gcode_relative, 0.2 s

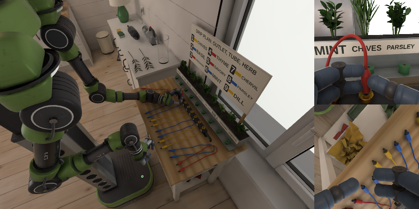R 274 -208 843, 45 21 -87, 52 73 45, 18, tips 0 -18 129, 12 17 131, -12 17 131. L 627 88 819, 99 -10 -2, -10 -99 -11, 3, tips 0 10 126, 12 -11 130, -12 -11 130. Base. Camera 249 -542 1608, 18 62 -77, 92 -37 -9

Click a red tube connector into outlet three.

T1 G91 G1 X0.0 Y0.0 Z0.0 A0.0 B0.0 C0.0 S17.4
T2 G91 G1 X-1.5 Y-0.1 Z-5.0 A0.0 B0.0 C0.0 S0.0
